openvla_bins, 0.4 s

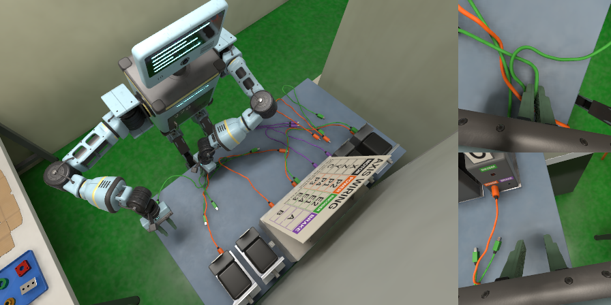R -241 314 1024, 38 71 60, -76 61 -23, 31. L -130 107 1269, -14 62 77, -72 -60 35, 4. Base. Camera 1198, -7 -43 -90

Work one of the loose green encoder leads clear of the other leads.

128 128 128 128 128 128 73 128 128 128 128 128 128 0 128 128 128
